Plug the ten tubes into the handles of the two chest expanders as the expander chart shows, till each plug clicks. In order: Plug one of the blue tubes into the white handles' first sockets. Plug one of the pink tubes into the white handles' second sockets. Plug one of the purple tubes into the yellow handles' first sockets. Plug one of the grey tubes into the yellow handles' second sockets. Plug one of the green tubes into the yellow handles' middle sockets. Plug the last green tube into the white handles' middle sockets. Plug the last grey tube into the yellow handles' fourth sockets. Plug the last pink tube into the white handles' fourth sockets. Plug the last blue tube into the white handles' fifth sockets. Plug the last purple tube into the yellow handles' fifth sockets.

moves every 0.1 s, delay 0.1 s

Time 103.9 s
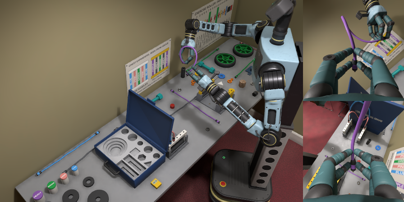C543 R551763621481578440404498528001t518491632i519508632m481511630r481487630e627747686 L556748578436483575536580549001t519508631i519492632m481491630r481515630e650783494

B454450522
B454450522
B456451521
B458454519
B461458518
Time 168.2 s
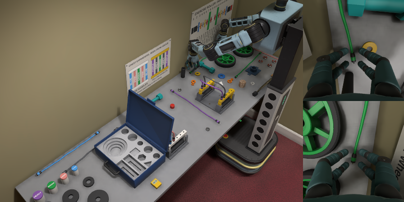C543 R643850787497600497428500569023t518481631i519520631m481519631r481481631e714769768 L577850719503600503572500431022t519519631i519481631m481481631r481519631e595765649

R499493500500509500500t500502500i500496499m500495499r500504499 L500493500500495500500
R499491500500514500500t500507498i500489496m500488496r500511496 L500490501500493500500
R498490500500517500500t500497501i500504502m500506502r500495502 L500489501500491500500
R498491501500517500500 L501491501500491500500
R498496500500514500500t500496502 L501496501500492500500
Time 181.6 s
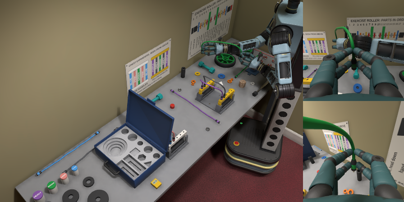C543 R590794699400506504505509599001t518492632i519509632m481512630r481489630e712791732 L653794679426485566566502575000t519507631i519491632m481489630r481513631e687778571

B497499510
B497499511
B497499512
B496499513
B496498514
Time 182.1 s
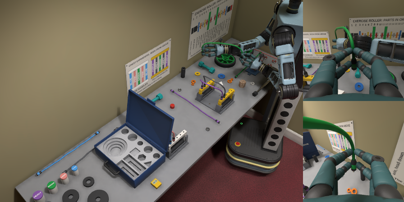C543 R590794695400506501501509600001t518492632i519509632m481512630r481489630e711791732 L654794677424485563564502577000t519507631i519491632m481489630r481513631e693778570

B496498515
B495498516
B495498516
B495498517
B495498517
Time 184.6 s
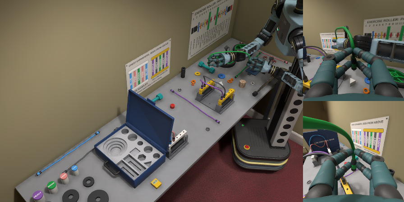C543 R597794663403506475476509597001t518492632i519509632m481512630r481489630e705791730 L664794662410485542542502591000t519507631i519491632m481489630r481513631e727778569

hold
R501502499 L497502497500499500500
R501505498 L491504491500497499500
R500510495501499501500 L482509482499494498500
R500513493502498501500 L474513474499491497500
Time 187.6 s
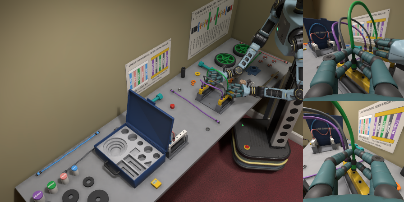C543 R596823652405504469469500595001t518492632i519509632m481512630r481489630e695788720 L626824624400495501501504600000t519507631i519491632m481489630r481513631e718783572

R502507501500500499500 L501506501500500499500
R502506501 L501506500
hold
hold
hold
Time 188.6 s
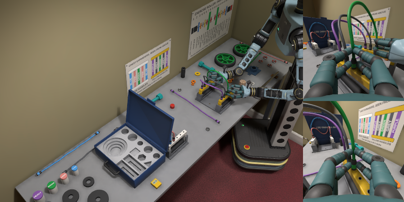C543 R597825652405504469469499595001t518492632i519509632m481513631r481489630e694788719 L626826624400495501501504600000t519507631i519491632m481489631r481513631e717784573

R500507501500499498500
hold
R500507501
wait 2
R500506501
R500505501t500528482i500462471m500463475r500535476 L501504500500500499500t500474483r500463475
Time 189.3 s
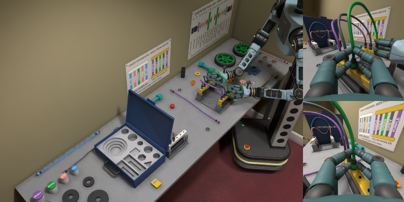C543 R597826652405504468468500595001t518492632i519509632m481513631r481489630e694788719 L626826624400495501501504600000t519507631i519491632m481489631r481513630e717784574

R501503501500500499500t500520488i500471481m500471483r500527484 L501503501t500482489i500530480m500528483r500472483
R501502501500500500500t500502496i500492494m500490495r500508496 L501502501t500499497i500508494m500508495r500491495
R501501500t500490499i500509499m500505500r500493500 L501501501500500500500t500512500i500492499m500493500r500505500
R501500500t500488500i500511500m500507501r500491501 L502500500t500514500i500489499m500491500r500508500
R503499501t500488501i500513501m500508501r500491501 L502499500t500514501i500487500m500491500r500508501
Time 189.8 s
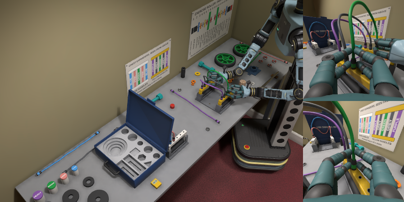C543 R597826652405504468468500595005t518489630i519510630m481514631r481487630e694788720 L626826624400495501500503600004t519510630i519490631m481487630r481514630e717784574

R505497502t500495501i500507501r500495501 L505498500t500505501i500493501m500495501r500505501
R512496504t500499500i500502500m500502500 L512497500i500498500m500499500r500501500
R519494506t500501500m500499500 L520496500t500498500
R526492510499499500500e520505520 L529495502499501500500i500501500
R529489514498499500500e524505526 L534494505498503500500
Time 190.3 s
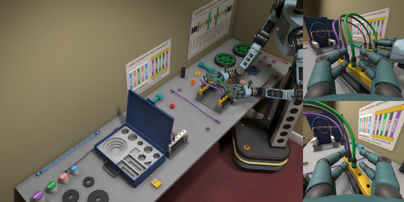C543 R600825653405505468468500595025t518479631i519521631m481521631r481479631e698790722 L630826624400495501500503600026t519521631i519479631m481479631r481520631e720783573

R525485518495499499500e523503529 L535493512497507500500
R518482521493498497500r500501500 L533493519496512501500
R509479525490498496500 L529493526495516501500
R503478527489497496500 L527493531494520501500
R499476529487497496500 L525493534493521501500
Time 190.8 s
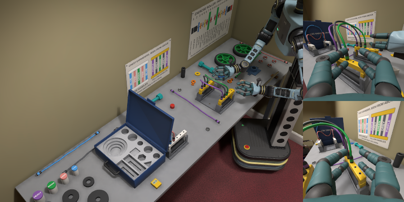C543 R609819661406506465466508594025t518480631i519521631m481520631r481480631e708791735 L644823630401496513513508599024t519520631i519480631m481480631r481520631e724779568

R498476529487497496500 L524493535493522501500
R498476529487497495500 L524493535493522501500
R499476529487497495500 L524493535493523500500
R499476529487497495500 L523493535493523500500
R498476529487497495500 L523493535493523501500e486495490
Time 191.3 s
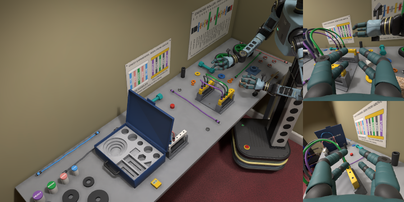C543 R608808673409507460463529588025t518480631i519521631m481520631r481480631e712788748 L654820646410499544543518588024t519520631i519480631m481480631r481520631e722776563

R498476528488497495500 L523493535493523501500e485496492
R498476528488497495500 L523493536493523501500e486497494
R498475528488497495500 L523493536492523500500e487498495
R498476528487497495500 L523493535492522501500
R498477526488497496500 L522493532493521500500
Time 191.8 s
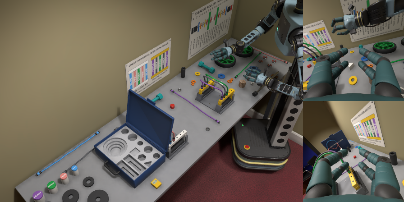C543 R607798686411507454463548579025t518480631i519521631m481520631r481480631e713781760 L665817662430505571569527567024t519520631i519480631m481480631r481520631e717774560

R499480523489497496500 L520493529494519500500
R499485518492498497500 L515495522496515500500
R500489512495499498500 L510496515497511500500
R500494506 L505498508
R500497502499500500500
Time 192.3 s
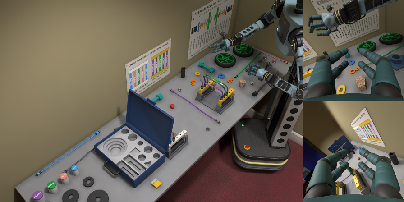C543 R606790695414505450463562570025t518480631i519521631m481520631r481480631e715776768 L673814674450511586584531545024t519520631i519480631m481480631r481520631e714775560

hold
hold
hold
B500501498
L501500500 B500502492
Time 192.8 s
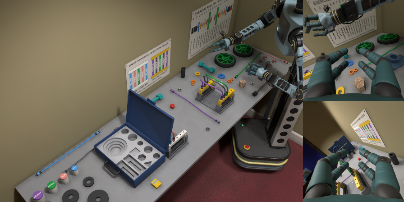C543 R606790696414505450464562569025t518480631i519521631m481520631r481480631e715776768 L673814675452512587585532543024t519520631i519480631m481480631r481520631e714775560

B500505482
B500508472
B500510463
B500512455
B499514448
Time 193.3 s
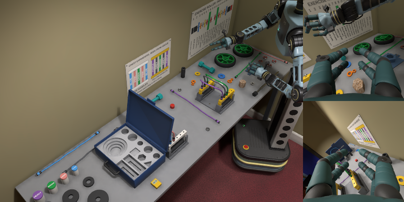C543 R609790703410505457469562572025t518480631i519521631m481520631r481480631e723776765 L674814677459512590588532536024t519520631i519480631m481480631r481520631e705775559

B500516441
B500518434
B500520429
B500521425
B501522422
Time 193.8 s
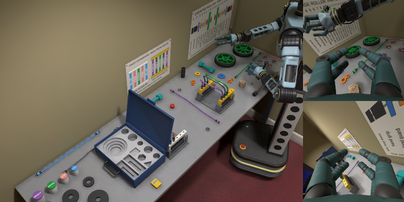C543 R620790721402505479487562577025t518480631i519521631m481520631r481480631e746776755 L677814680481512597594532514024t519520631i519480631m481480631r481520631e680775558

B501522421
R500500499 B500522420
B500522420
B500521422
B500520425
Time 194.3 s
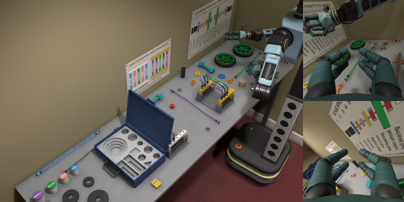C543 R640790739401505509510562578025t518480631i519521631m481520631r481480631e771776734 L683814683511512599594532486024t519520631i519480631m481480631r481520631e649775566

B500520429
B501519434
B501517440
B500514447
B499512454
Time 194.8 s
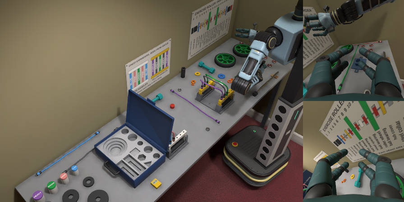C543 R661790749406505535530562572025t518480631i519521631m481520631r481480631e786776711 L688814685536512592587532462024t519520631i519480631m481480631r481520631e625775580

B500510462
B500508471
B500505481
B500503491
hold
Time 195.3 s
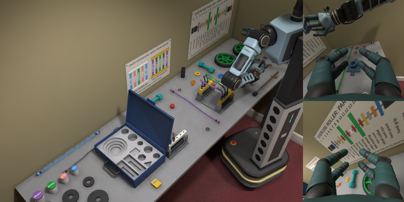C543 R673790752412505547540562568025t518480631i519521631m481520631r481480631e792776698 L691814685548512587581532451024t519520631i519480631m481480631r481520631e614775590

hold
hold
R502501499501499499500
R503503499502497498500 L500500500499501501500
R505506499504493495500 L500501500498502502500
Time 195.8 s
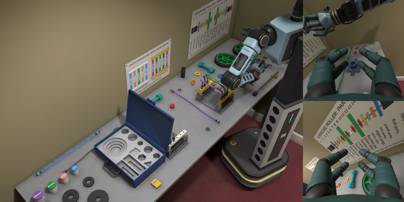C543 R673790752412505547540562568025t518480631i519521631m481520631r481480631e792776697 L691814685548512587581532450024t519520631i519480631m481480631r481520631e614775590

R508509499506490493500 L500502501497503502500
R511511499508488491500 L501503502496504503500
R512513499510486490500 L500503503495504503500
R513515498510485489500 L500503503495504504500
R513515499510484488500 L500503502495505504500
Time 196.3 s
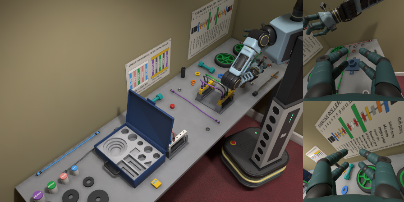C543 R677794752407511534535551579025t518480631i519521631m481520631r481480631e793776695 L691815686552518584577532445024t519520631i519480631m481480631r481520631e614775589

R513515499510484488500 L501503502495505504500
R513514500510484488500 L501503502495505504500
R513515499510484488500 L501503503495504503500
R513514499510485488500 L500503502495504504500e531505483
R513514499510485488500 L500503502495504504500
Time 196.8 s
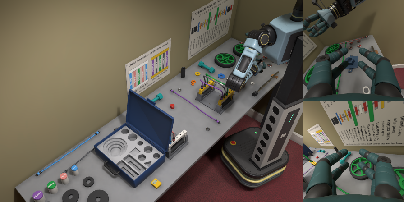C543 R682801751404524514521532592025t518480631i519521631m481520631r481480631e794774698 L691817687557527578571531437024t519520631i519480631m481480631r481520631e621776584

R512514499510484488500 L499504502494505504500
R512514498510484488500 L499504502494505504500
R512515499510484488500 L499504503494504504500e517505499
R512515499510484488500 L499504503495504504500e515505501
R512514498510484488500 L500504502495504504500
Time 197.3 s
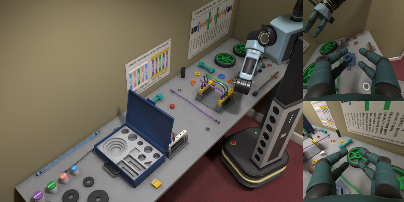C543 R688808751408540496502514599025t518480631i519521631m481520631r481480631e795770704 L691819688560537571565530430024t519520631i519480631m481480631r481520631e631778581

R512514498510484488500 L500503502495505504500
R511514498510485488500 L500503502495505504500
R511514498510484488500 L500503503495505504500
R511514498510484488500 L500503503494504504500
R512514499510485488500 L499503503494504504500
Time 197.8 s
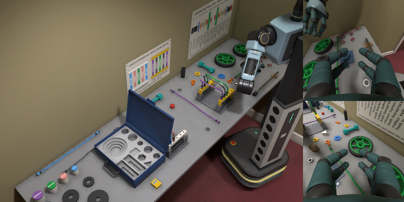C543 R693815750419556483480500598025t518480631i519521631m481520631r481480631e793767709 L691821690562546563558527423024t519520631i519480631m481480631r481520631e634781583

R512514501510485488500 L498504503493503504500
R514514504510486488500 L495506504492501506500
R514513507510488488500 L491508506490499507500
R516513512509490487500 L487510507487496510500
R518513515509491487500 L484511509485494511500
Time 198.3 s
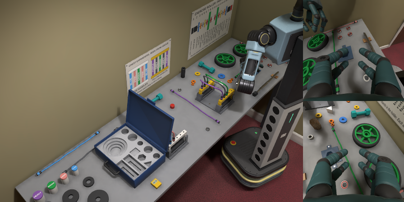C543 R699822752435572477458491590025t518480631i519521631m481520631r481480631e790766714 L690824692561558555553522418024t519520631i519480631m481480631r481520631e637784588

R519514519509492487500 L482512510484492512500
R519514519509492487500 L480513511484492512500
R518513519509492487500 L480513510484492513500
R518513519509492486500 L480513510484492513500
R519514519509492486500 L481512511484491513500
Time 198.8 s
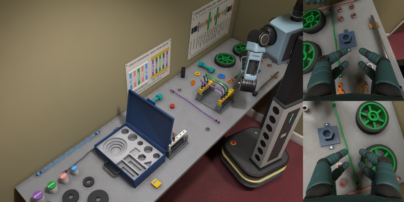C543 R708829760453586480444489582025t518480631i519521631m481520631r481480631e786764718 L682830696544578544559512420024t519520631i519480631m481480631r481520631e643788597

R519514519509492487500 L481513511484491513500
R519514519509492487500 L481513511484491513500
R519513519510492487500 L481513511483492513500
R518513519510493487500 L480513511483492513500
R518513518509493487500 L481512510484492512500
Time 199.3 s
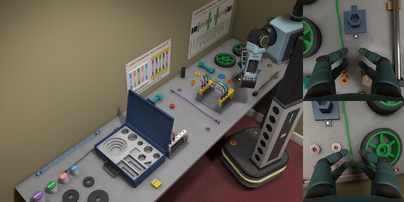C543 R716835768471595487434490574025t518480631i519521631m481520631r481480631e782763721 L673836700525593529567505426024t519520631i519480631m481480631r481520631e647792611

R517513517508493488500 L482511509486492512500
R515511514507494489500 L485510508487493510500
R510508510506495492500 L489507506490495508500
R507505506505497494500 L492505504494497505500
R504502503 L495502502497499503500
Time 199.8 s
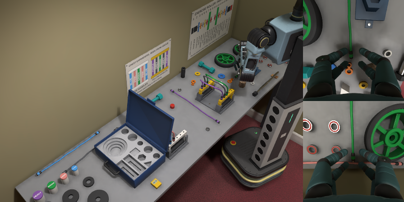C543 R724842777490599498424494565025t518480631i519521631m481520631r481480631e778763723 L665842705506600506575500434024t519520631i519480631m481480631r481520631e649792626

hold
hold
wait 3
R499499498 L500500498
L499500498
R499499498
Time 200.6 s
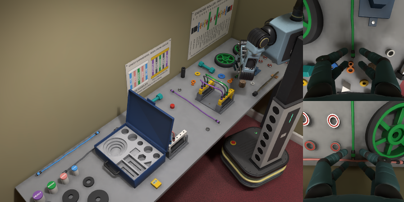C543 R725842778493600500423494564025t518480631i519521631m481520631r481480631e777763724 L664842705503600503575500434024t519520631i519480631m481480631r481520631e649792628

hold
hold
R499504498499497499500t500503499i500496499m500495499r500504499 L500505499500499500500
R499509498499493498500t500508497i500488496m500487495r500512496 L500510500500498500500
R498518498498490497500t500503499i500495498m500494498r500505498 L499519500500498500500
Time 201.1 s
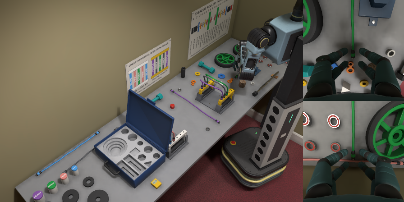C543 R725843778493600500423495563024t518480631i519520631m481519631r481481631e777763724 L663843705503600503576500434024t519520631i519480631m481480631r481520631e649792628

R498524498498488497500t500507498i500488496m500488496r500512496 L499525501500498500500
R498527498498491497500t500497502i500504502m500506502r500495502 L499528500500498500500
R499526498499494498500t500497502 L500527500
R499520498 L500520499
R500513498 L500513499
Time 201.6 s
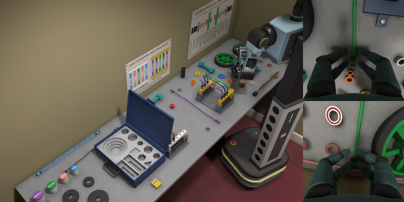C543 R724854778498600495414500552016t518483631i519515630m481515630r481485630e768766724 L663854706503600503578500437024t519520631i519480631m481480631r481520631e650792629

R500506498 L500507499
hold
hold
Rt500505500i500496501m500496501r500504501 Lt500496500i500505500m500504501r500497501
hold
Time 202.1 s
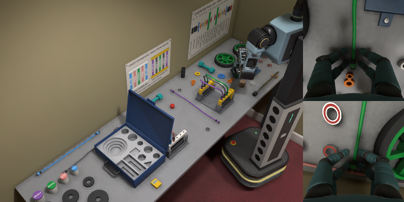C543 R724856777498600496414500551018t518483631i519517631m481517631r481484631e766767724 L663857706502600503578500437024t519520631i519480631m481480631r481520630e650792629

Rt500505500i500495500r500504500 Lt500496500i500505500
Rt500505500i500494500m500494500r500506500 Lt500496500i500505500m500506500r500495500
Rt500505500i500494500m500494500r500504500 Lt500496500i500505500r500494500
Rt500505500i500494500m500499500r500501500 Lt500496500i500505500m500507499r500494500
Rt500506499i500493499r500501499 Lt500496500i500505500r500494500
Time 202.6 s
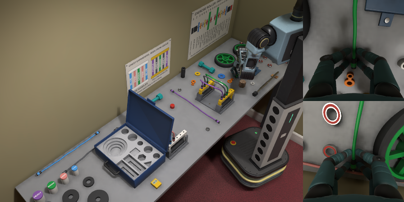C543 R724856778498600497414500551005t518490632i519511632m481514632r481485632e766767724 L663856706502600503578501437009t519513631i519488631m481482632r481515631e650792630

Rt500507499i500492499 Lt500496500i500505500m500506499r500494500
Rt500507497i500490496m500491497r500509497 Lt500496500i500505500m500501500r500499500
Rt500517491i500475486m500475488r500524489 Lt500495500i500506500
Rt500526484i500462474m500463477r500536478 Lt500494500i500507500
Rt500529481i500459469m500460472r500539473 Lt500497499i500503499r500499500
